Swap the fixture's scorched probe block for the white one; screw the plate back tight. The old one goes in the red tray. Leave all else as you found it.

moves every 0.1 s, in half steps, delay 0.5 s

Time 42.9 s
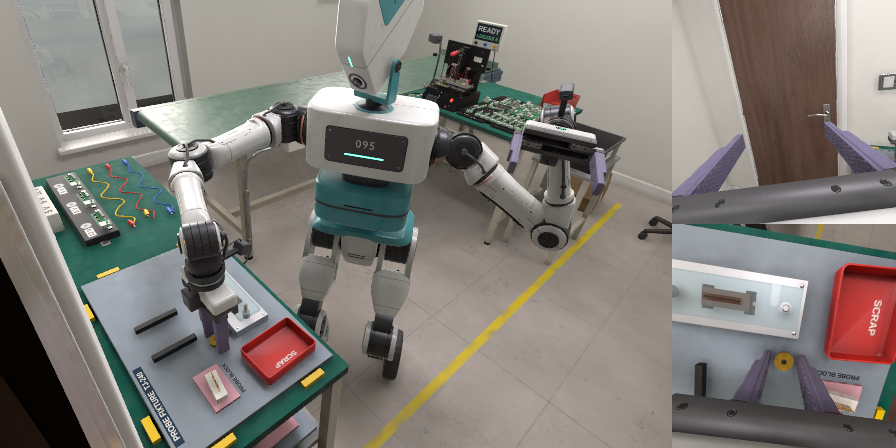C535 R450676386500600500568500427042e425611457 L600579405459507409409498541128e649646463

R493442523500566500500
R489464531500590500500
R488480534500600500500
R489490536500602500500
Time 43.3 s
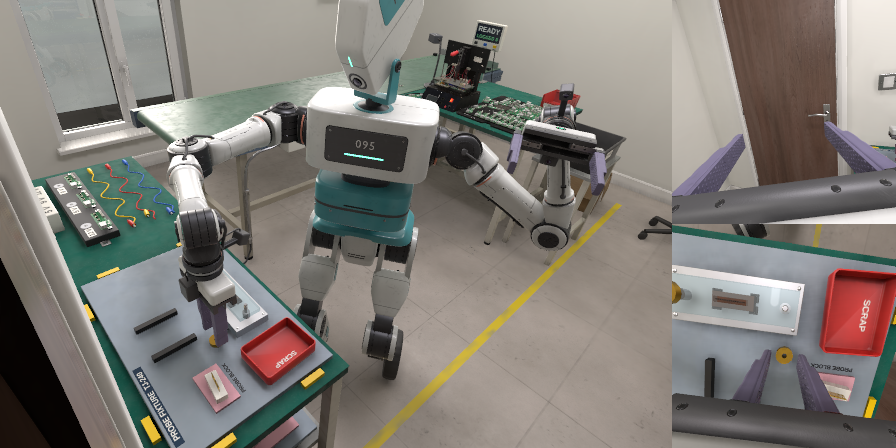C535 R450668386500600500566500425042e425608457 L600579405459507409409498541128e649646463

R489496536502602499500
R489500536502602499500
R491502534500604500500
R491500534500604500500
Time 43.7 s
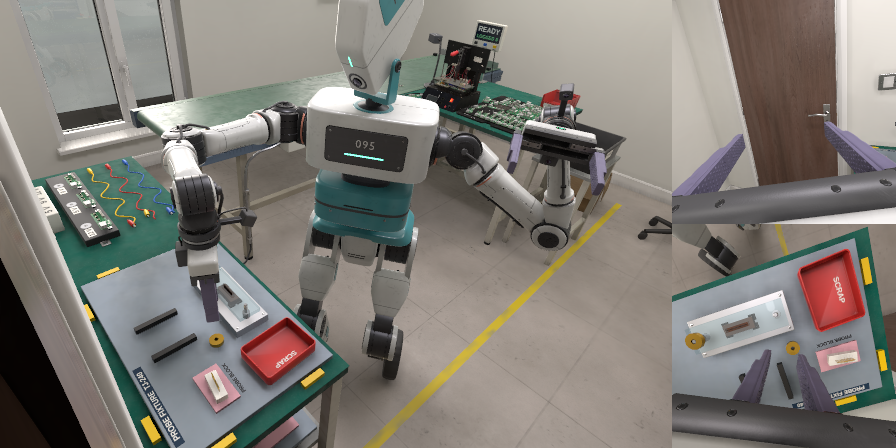C535 R448656392500600500519500402042e422603460 L600579405459507409409498541128e649646463

R491500534502602499500
R488500534502602499500
R488502534500602500500
R489502536500602500500e479498529
